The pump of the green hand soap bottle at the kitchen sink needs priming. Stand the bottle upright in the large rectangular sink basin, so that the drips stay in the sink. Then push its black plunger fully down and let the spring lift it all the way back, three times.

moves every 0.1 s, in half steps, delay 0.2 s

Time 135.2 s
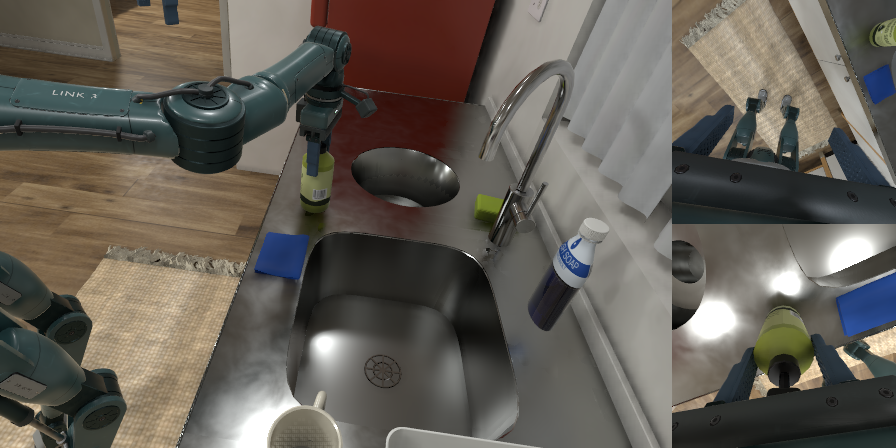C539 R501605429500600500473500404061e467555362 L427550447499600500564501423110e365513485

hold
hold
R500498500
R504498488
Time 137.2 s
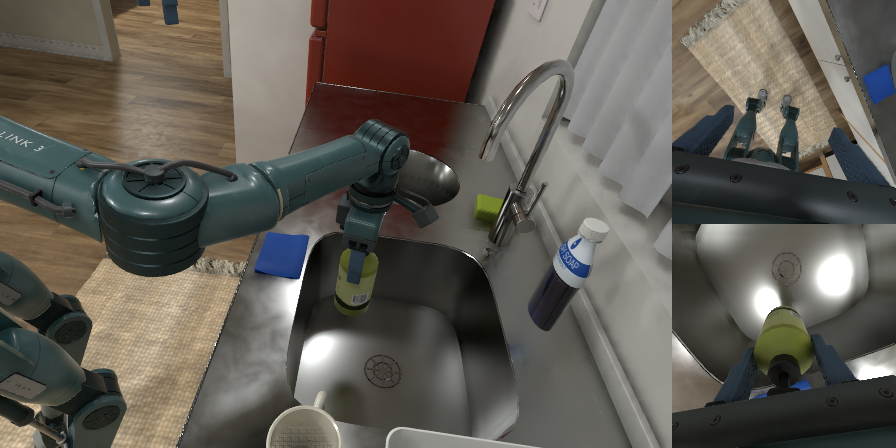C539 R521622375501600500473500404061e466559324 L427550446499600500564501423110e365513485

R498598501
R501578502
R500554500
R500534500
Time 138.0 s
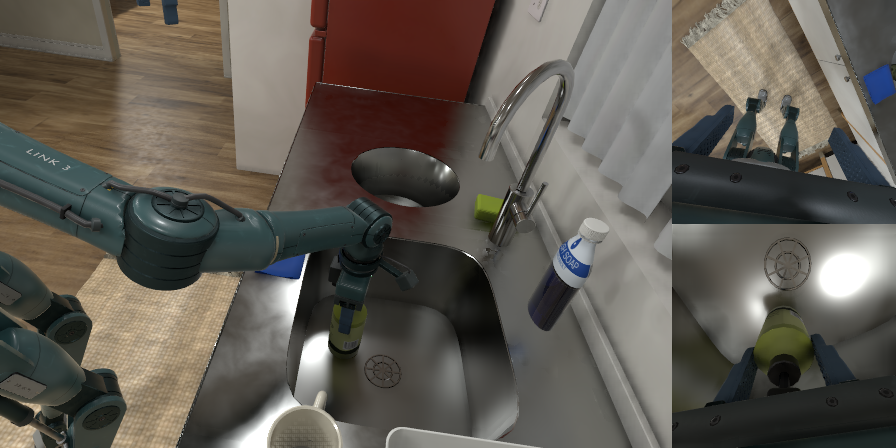C539 R521651375501600500473500404061e464572331 L427550446499600500564501423110e365513485

hold
hold
R500504500500500500520
R500502500
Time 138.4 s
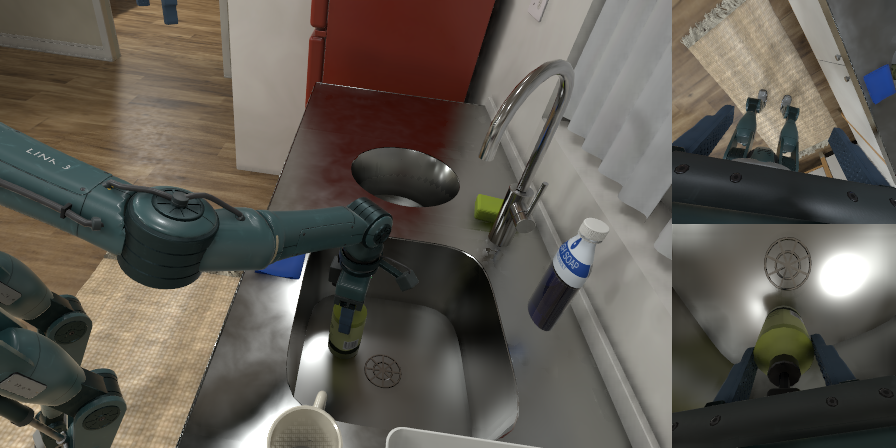C539 R521651375500600500473500404061e464572332 L427550446499600500564501423110e365513485

hold
R497494499
R499474498
R500450500
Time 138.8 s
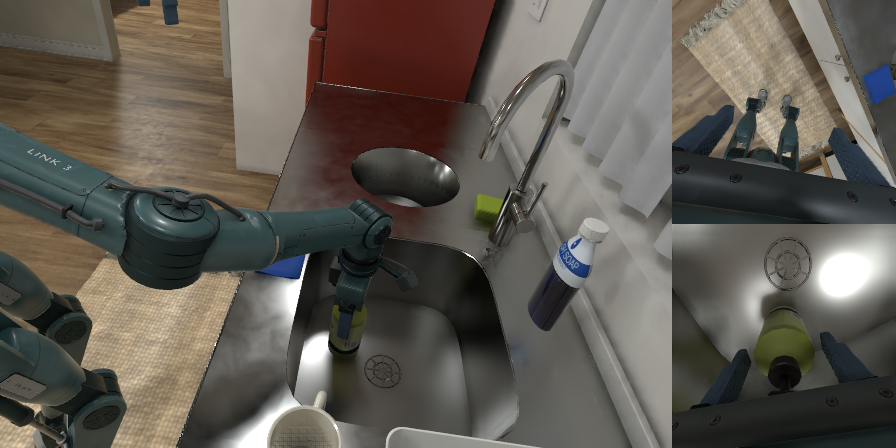C539 R521651375500600500473500404081e464572332 L427550447499600500564501423110e365513485

R500422500
R500406500
R502412499
R500432500
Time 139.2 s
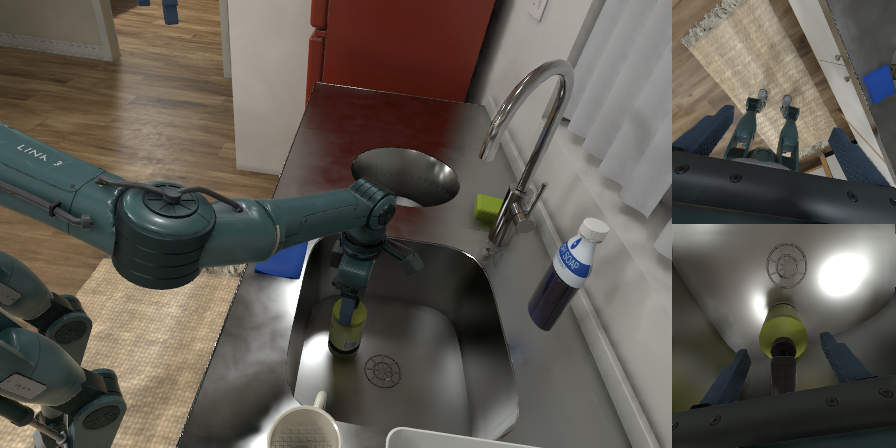C539 R521639374501600500473500404081e465568328 L427550447499600500564501423110e365513485

R500464500
R500488500
hold
hold
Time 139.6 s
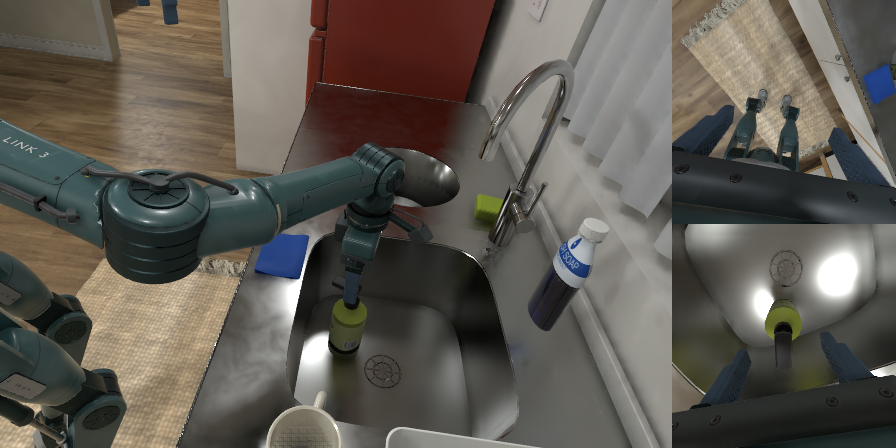C539 R521627374500600500473500404081e465563325 L427550446499600500564501423110e365513485

hold
R500500500500500500460
R500500500500500500460
R500500500500500500460
R500500500500500500460
R500500500500500500460
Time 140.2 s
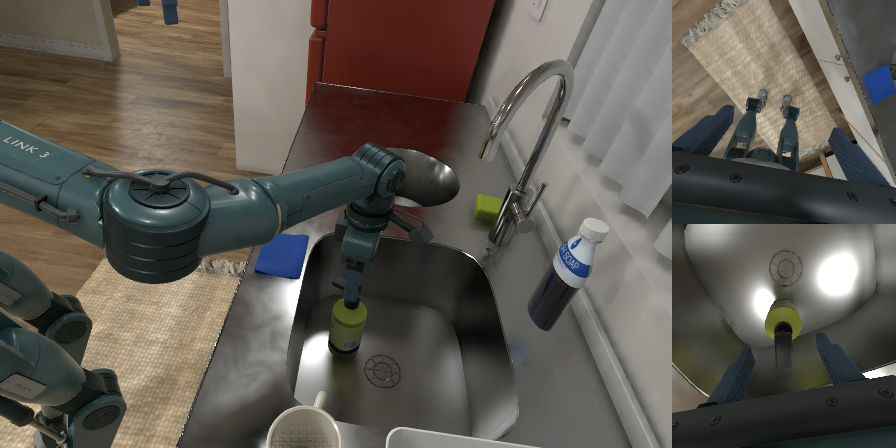C539 R521627374500600500473500404067e465563325 L427550446499600500564501423110e365513485

R500500500500500500460
R500500500500500500460
R500500500500500500465
hold
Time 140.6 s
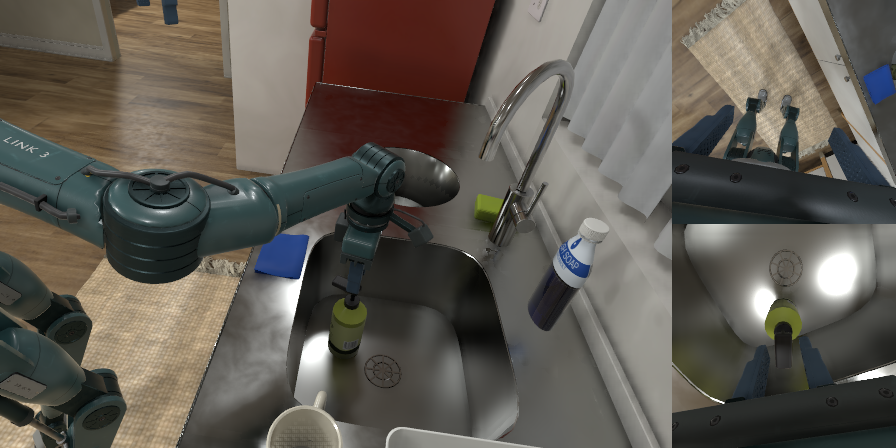C539 R521627374500600500473500404031e465563325 L427550446499600500564501423110e365513485

hold
hold
hold
R500504500
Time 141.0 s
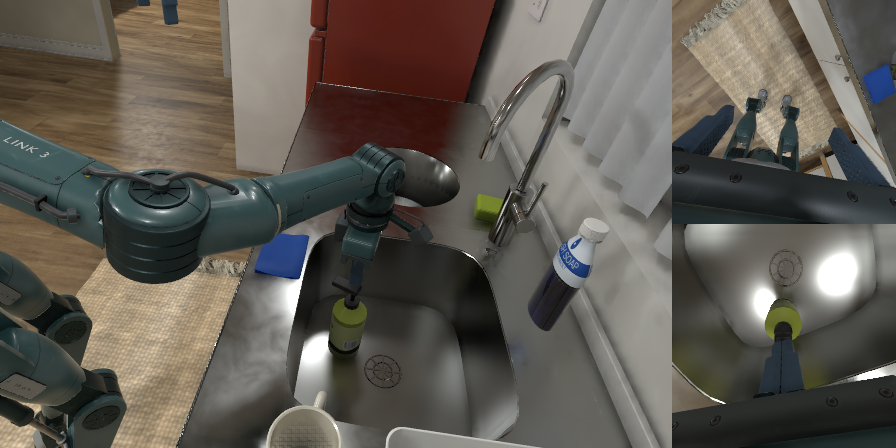C539 R521627374500600500473500404000e465563325 L427550446499600500564501423110e365513485

R501520502
R501536502
R501544502
R500544500
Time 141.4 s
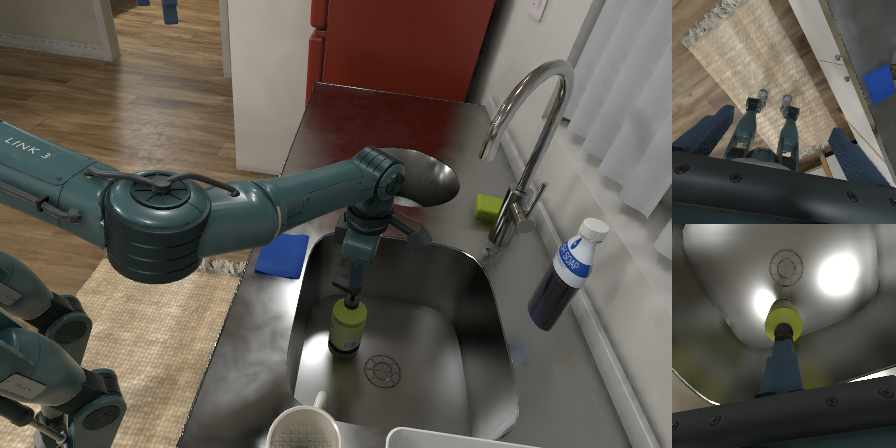C539 R521630375500600500473500404000e465563326 L427550446499600500564501423110e365513485

R499548498
R500548500
R500544500
hold
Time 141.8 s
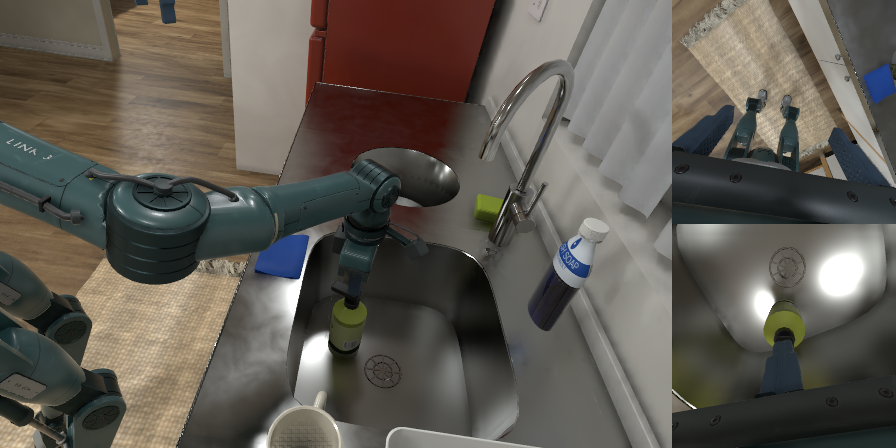C539 R521634375501600501473501404000e465565327 L426550446500600500564500423110e365513485

hold
hold
hold
hold
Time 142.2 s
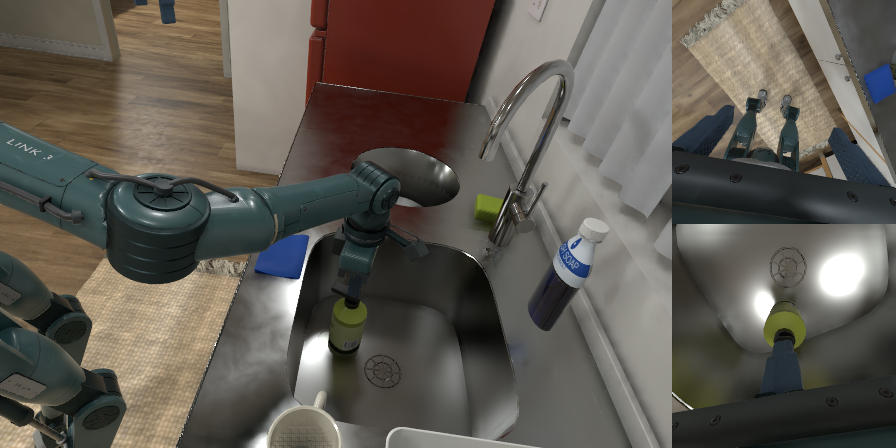C539 R521635375501600501473501404000e465566327 L426550446500600500564500423110e365513485

hold
hold
R499518498
R499500498
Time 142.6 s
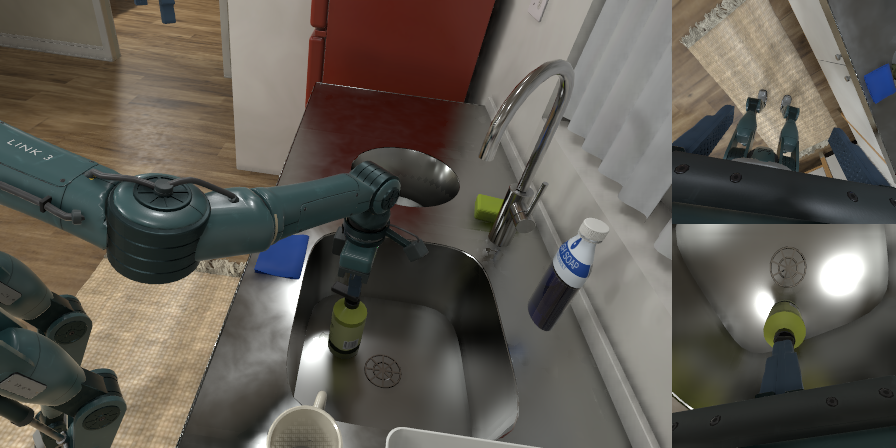C539 R521635375501600501473501404000e465566327 L426550446500600500564500423110e365513485

R500484500
R500474500
R500478500
hold
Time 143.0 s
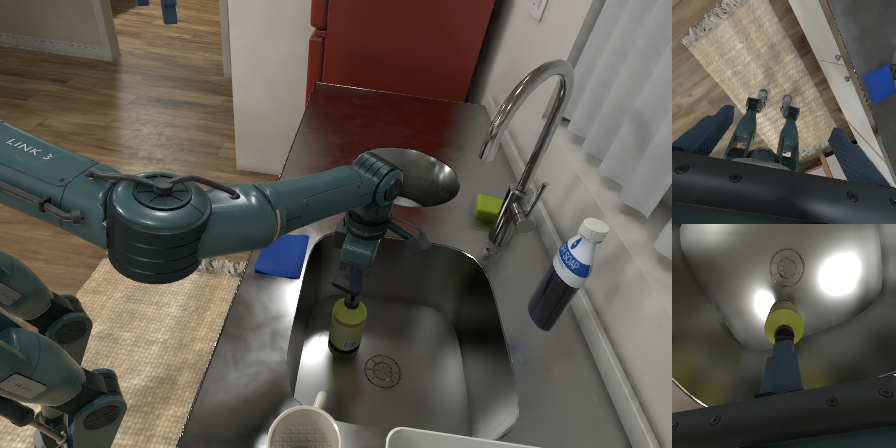C539 R521631375500600500473500404000e465564326 L426550446499600500564500423110e365513485

R500508500
R500528500
R500542500
R500544500
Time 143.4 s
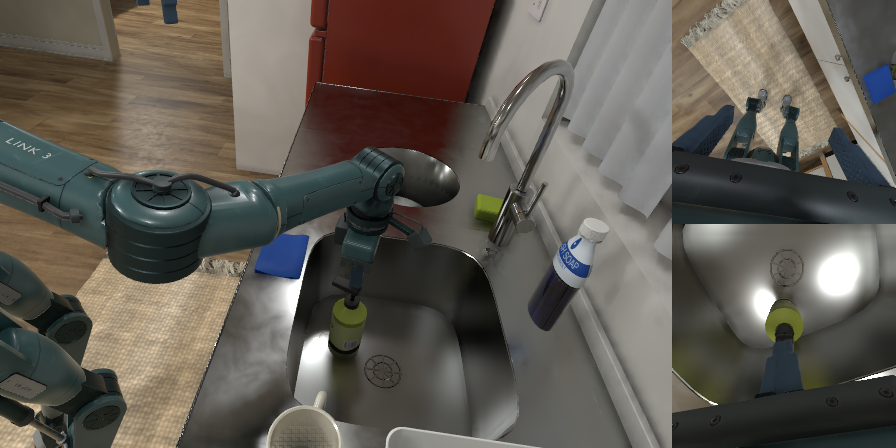C539 R521630375500600500473500404000e465564326 L426550446499600500564501423110e365513484

R499548498
R500550500
R500544500
R499536498
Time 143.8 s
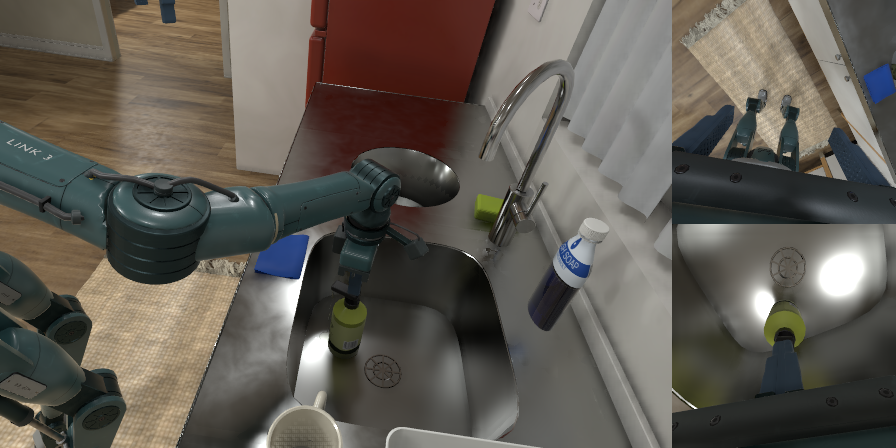C539 R521634375501600501473501404000e465565327 L426550446500600500564500423110e365513485

R499520498
R499500498
R499482498
R499474498
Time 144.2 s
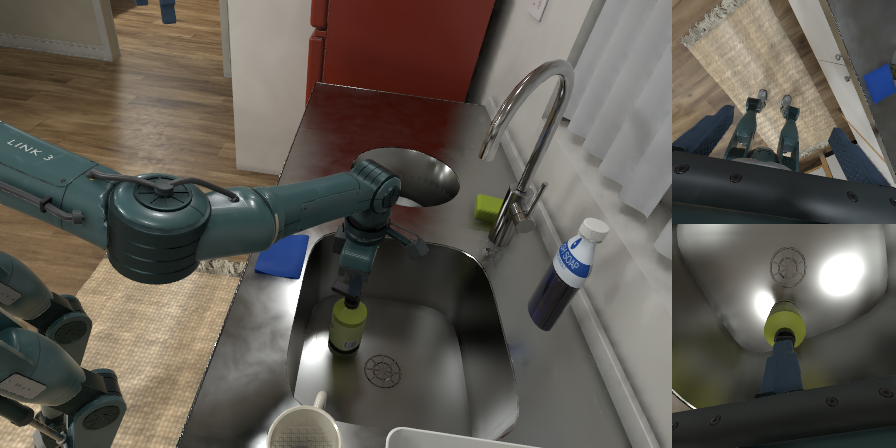C539 R521634375501600500473501404000e465566327 L426550446499600500564500423110e365513485

R500480500
hold
R500506500
R500528500
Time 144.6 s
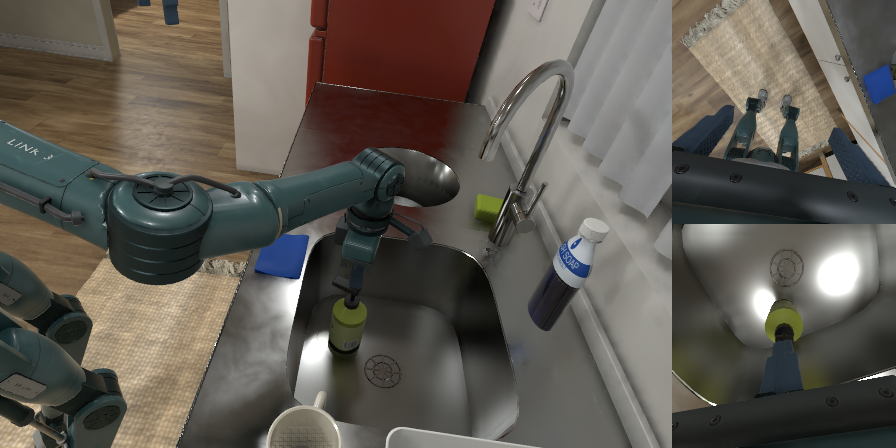C539 R521629375500600500473500404000e465564326 L427550446499600500564501423110e365513485

R500542500
R500544500
R500548500
R500550500
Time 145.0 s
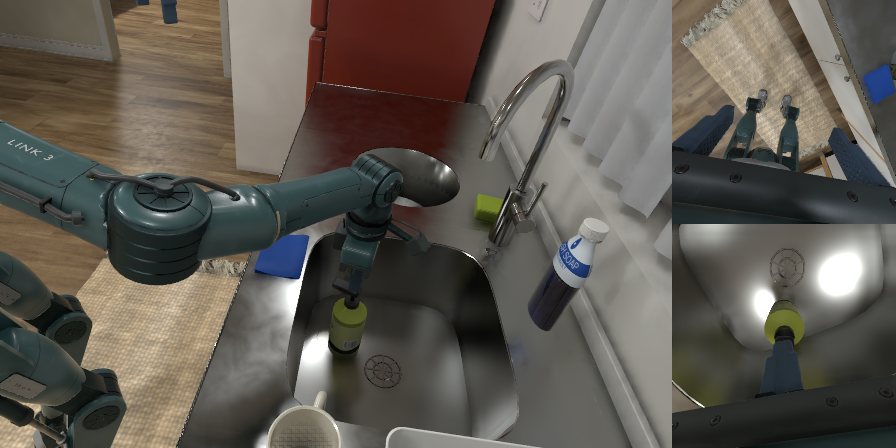C539 R521633375501600500473501404000e465565326 L426550446499600500564500423110e365513484

R500544500
R499536498
R499520498
R500500500
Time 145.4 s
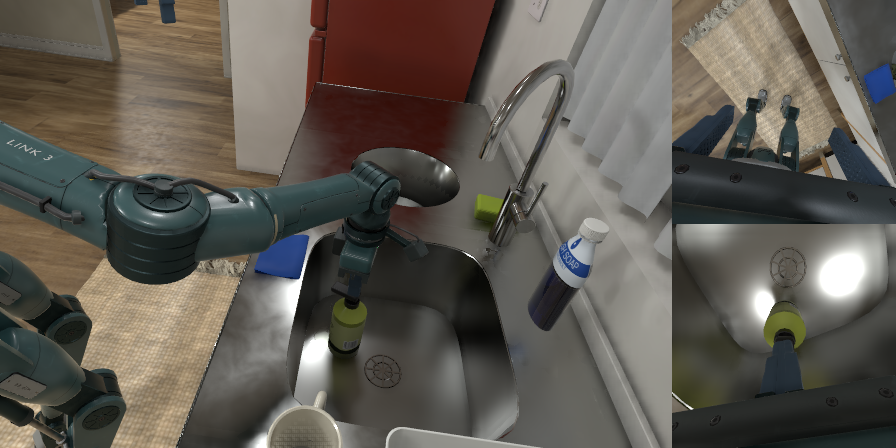C539 R521635375501600501473501404000e465566327 L426550446500600500564500423110e365513485

R500480500
R500468500
R500478500
R500486500
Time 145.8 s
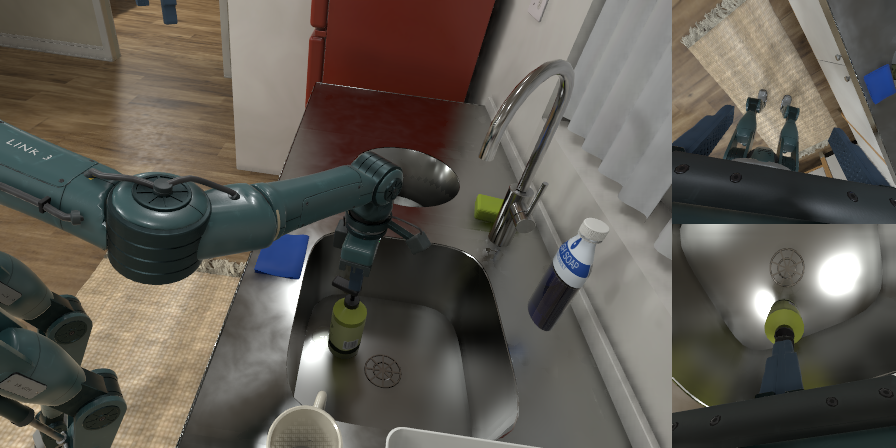C539 R521631375500600500473500404000e465564326 L426550447499600500564500423110e365513485

hold
hold
hold
hold
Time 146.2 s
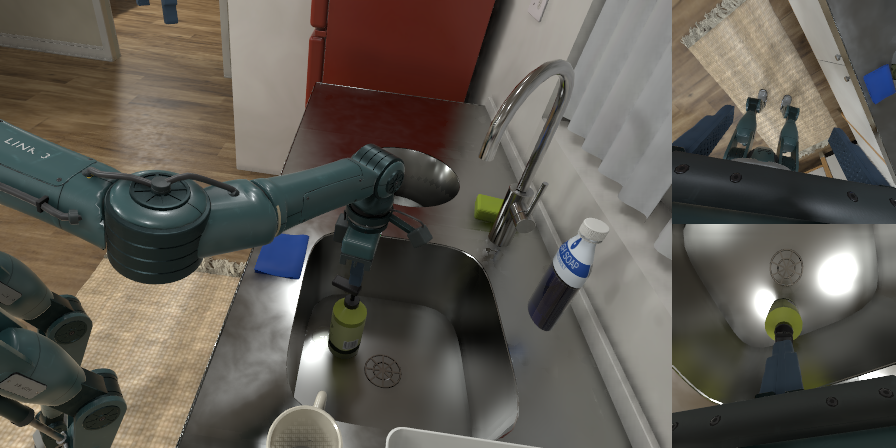C539 R521628375500600500473500404000e465563326 L427550446499600500564501423110e365513484

R500482500500500500540
R500460500500500500540
R496434499500500500540
R486420496500500500540
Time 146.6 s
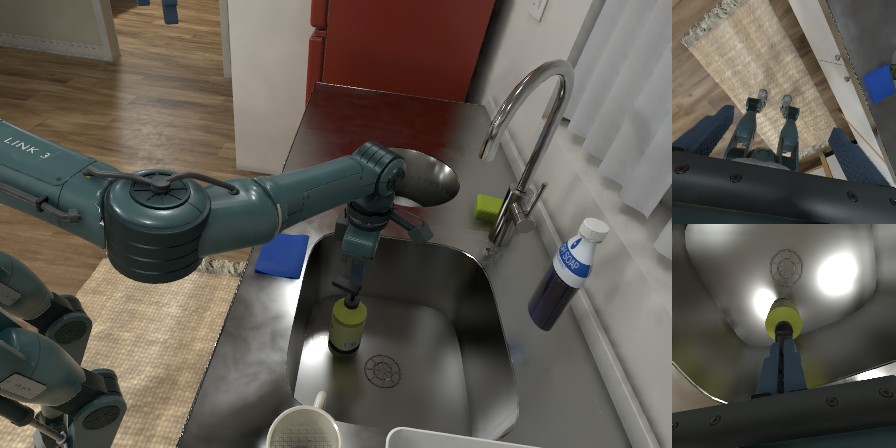C539 R521626375500600500473500404007e465563325 L427550446499600500564501423110e365513485

R475412494500500500540
R461414490500500500540
R445424487500500500540
R436436485498500501540
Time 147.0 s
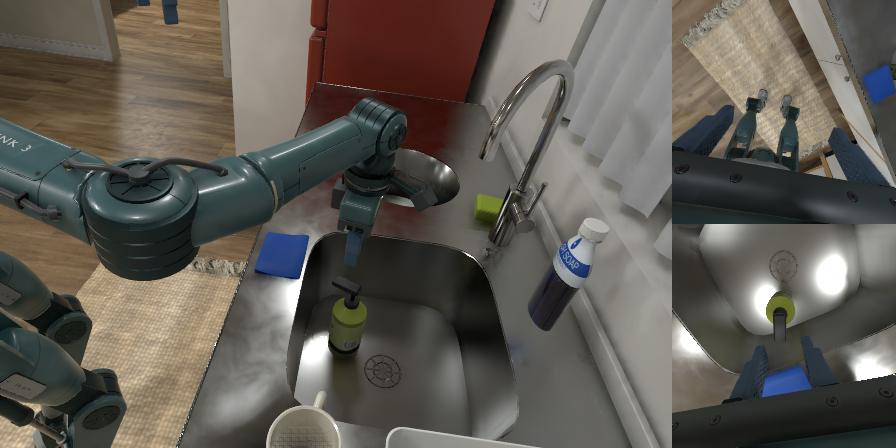C539 R518609374501600500473500404043e465558321 L427550446499600500564501423110e365513485

R446452488499500503540
R459468490501500502540
R477486495501500502535
hold
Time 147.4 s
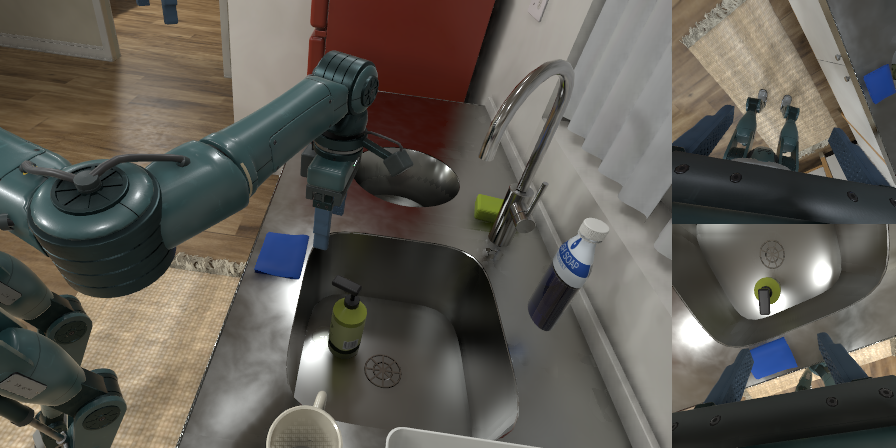C539 R506597371501600500473500404079e462553312 L427550446499600500564501423110e365513485

hold
hold
hold
hold
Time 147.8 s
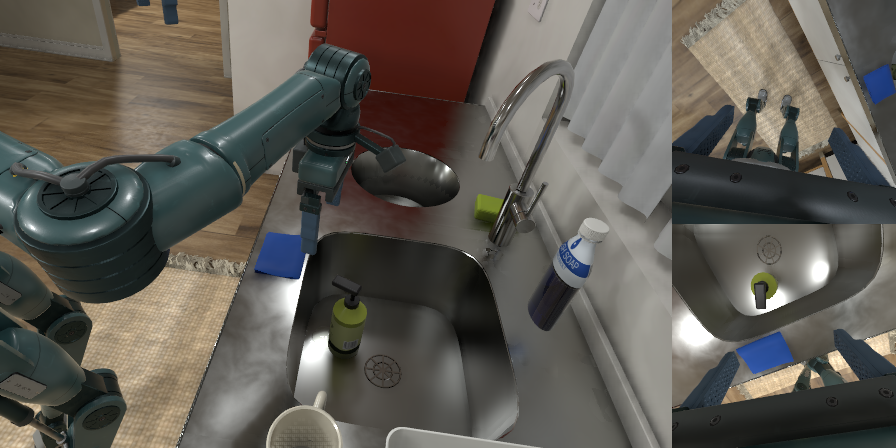C539 R504596371500600500473500404110e461553311 L427550446499600500564501423110e365513485

hold
hold
hold
hold
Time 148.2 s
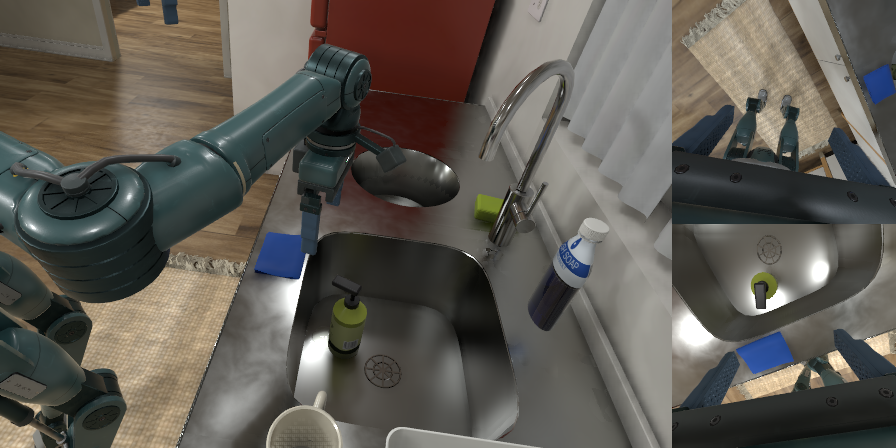C539 R504596371500600500473500404110e461553311 L427550446499600500564501423110e365513485

hold
hold
hold
hold
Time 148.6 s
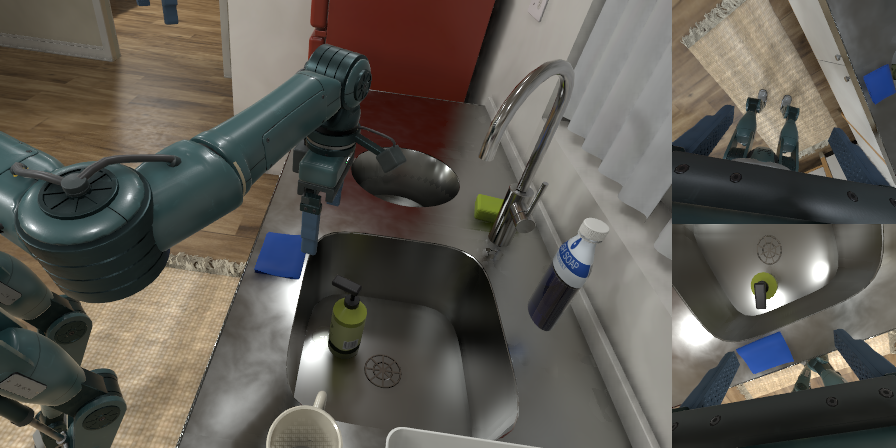C539 R504596371500600500473500404110e461553311 L427550446499600500564501423110e365513485

hold
hold
hold
hold
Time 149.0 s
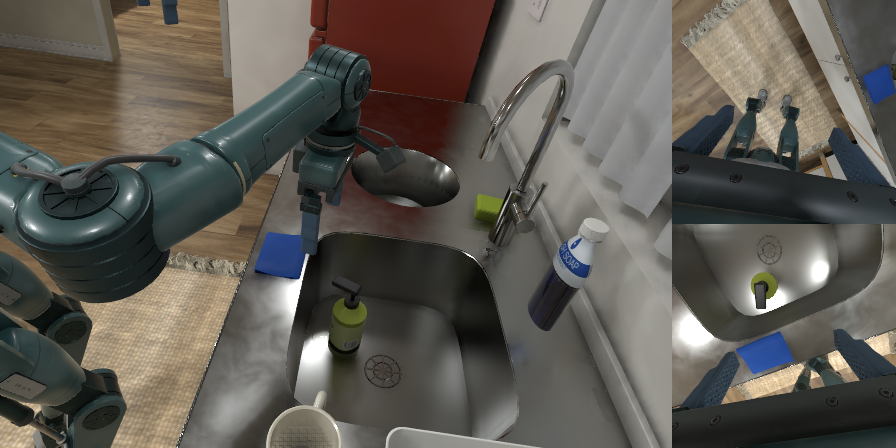C539 R504596371500600500473500404110e461553311 L427550446499600500564501423110e365513485

hold
hold
hold
hold
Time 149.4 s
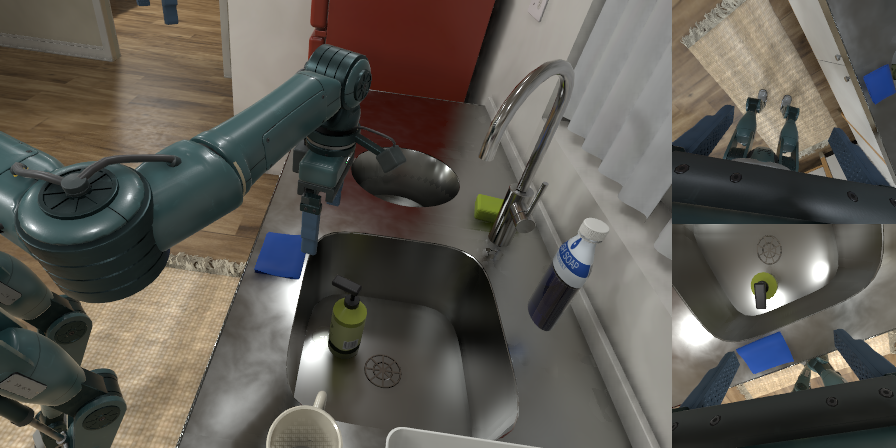C539 R504596371500600500473500404110e461553311 L427550446499600500564501423110e365513485

done
